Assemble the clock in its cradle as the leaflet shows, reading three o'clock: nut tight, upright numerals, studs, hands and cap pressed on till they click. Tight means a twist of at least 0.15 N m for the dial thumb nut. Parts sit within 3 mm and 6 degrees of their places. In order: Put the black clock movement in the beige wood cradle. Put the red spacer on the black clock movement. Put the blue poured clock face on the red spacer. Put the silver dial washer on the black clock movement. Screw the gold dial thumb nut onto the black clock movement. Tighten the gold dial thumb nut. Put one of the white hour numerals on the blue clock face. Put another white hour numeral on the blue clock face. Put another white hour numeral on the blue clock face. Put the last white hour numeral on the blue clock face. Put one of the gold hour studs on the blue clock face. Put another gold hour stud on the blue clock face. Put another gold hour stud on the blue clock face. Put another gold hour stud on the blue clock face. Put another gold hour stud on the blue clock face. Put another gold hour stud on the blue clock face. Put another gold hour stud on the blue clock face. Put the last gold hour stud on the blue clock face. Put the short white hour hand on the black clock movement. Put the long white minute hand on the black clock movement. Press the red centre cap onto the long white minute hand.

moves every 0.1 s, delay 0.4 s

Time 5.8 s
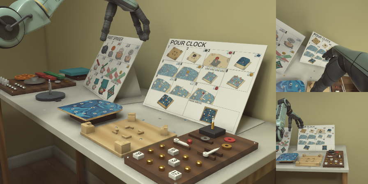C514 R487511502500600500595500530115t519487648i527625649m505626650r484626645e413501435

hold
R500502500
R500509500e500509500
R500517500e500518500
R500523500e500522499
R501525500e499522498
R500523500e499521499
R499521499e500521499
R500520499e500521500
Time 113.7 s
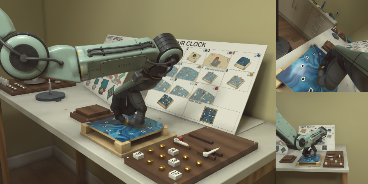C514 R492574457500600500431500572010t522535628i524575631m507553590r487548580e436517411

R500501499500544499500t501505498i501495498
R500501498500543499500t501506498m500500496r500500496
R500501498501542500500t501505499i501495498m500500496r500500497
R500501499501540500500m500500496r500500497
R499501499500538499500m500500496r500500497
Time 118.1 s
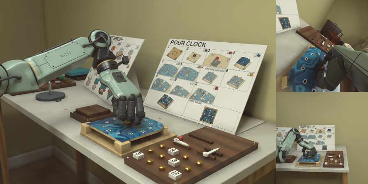C514 R491572456500600500574500433016t522531629i523581631m508552588r487549578e402533416

R500493499501466500500
R500493499501467500500
R500493500501466499500
R500493499501466500500
R501493499500467500500
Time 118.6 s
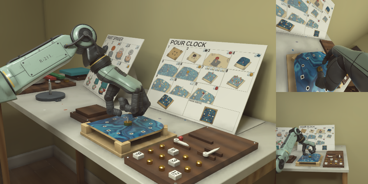C514 R491567456500600500600500498016t522531629i523581631m508553590r487548579e395538405

R501493499500466500500
R501494499501465501500
R501495500501464501500
R501496500501463501500
R501498499500461501500
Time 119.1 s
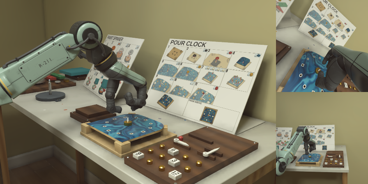C514 R491563456501600499581500558016t522531629i523581631m508553590r487548579e398538401

R501499499500460501500
R500499500501469501500
R500499500501485501500
hold
hold
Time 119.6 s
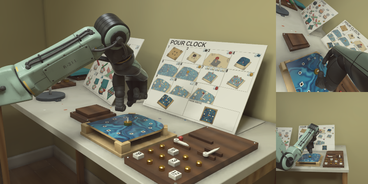C514 R491561456501600499523500597016t522531629i523581631m508553590r487548579e414532402

hold
Rt500500501i500502502m500500501
Rt501493510i500511512m499501513
Rt501479519i501527519m498517540
Rt501465517i503536515m499543554
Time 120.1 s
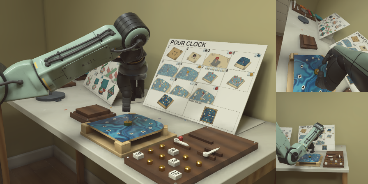C514 R491561456500600501503499600016t522531629i523581631m508553590r487548579e417530402

Rt498466508i507530505m501568542
Rt497479500i507514499m502549518
Rt497491498i505505499m501529502
Rt498496499m501512500
hold
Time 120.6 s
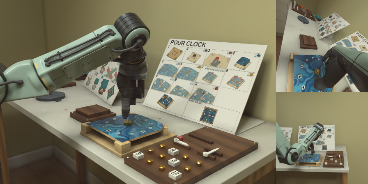C514 R491561456500600501503499600077t523503649i525617651m506581641r487548579e417530402

Rt500506501i500497501m500497500
R500501500t500511502i500493501m500491500
R500503500t500512501i500490501m500489500
R500504500t500511500i500490500m500489500
R500505500t500509500i500491500m500490500
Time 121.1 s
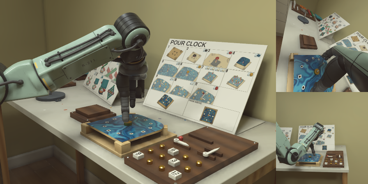C514 R491561456500600501503499600115t519487647i531625649m508625650r487548579e417530402

R500506500t500509500i500490500m500489500
R500506500t500510500i500490500m500489500
R500507499t500510500i500491500m500489500
R500507499t500509500i500491500m500490500
R500506500t500509500i500490500m500490500
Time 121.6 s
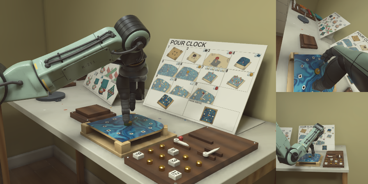C514 R492563456500600501503499600085t520505649i531610650m508608650r487548579e417531402

R500505500t500509500i500489500m500489500
R500504500t500509500i500489500m500489500
R500503500t500509500i500489500m500495500
R500502500t500508500i500494500m500495500
R500502500t500504500i500495500
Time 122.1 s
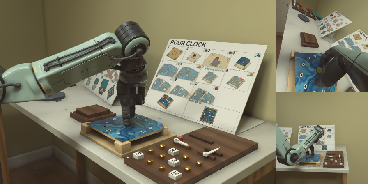C514 R492567456500600501503499600054t520520649i531594651m508591650r487548579e416531402

R500503500t500502499i500496499m500498499
R500503500t500502500i500498500m500499500
R500502500
R500502500i500501500
hold
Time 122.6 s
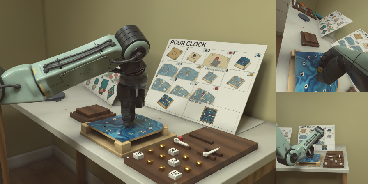C514 R492568456500600501503499600031t520531649i531581651m508581650r487548579e416531402

hold
Rt500504500i500495500m500496500
Rt500508500i500492500m500493500
R500502500500500500500t500507500i500492500m500490500
Rt500508499i500494499m500499499
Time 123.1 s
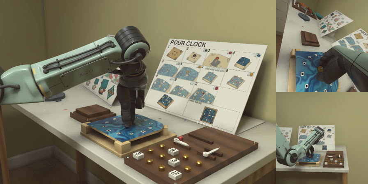C514 R492569456500600500503500600029t520532649i531580650m508581650r487548579e416531402

Rt500507499i500500499
Rt500513496i499494498m500493497r500500499
Rt502524491i498488496m499486495r500500497
Rt503532487i497482494m499481493r500500496
R500502500500508500500
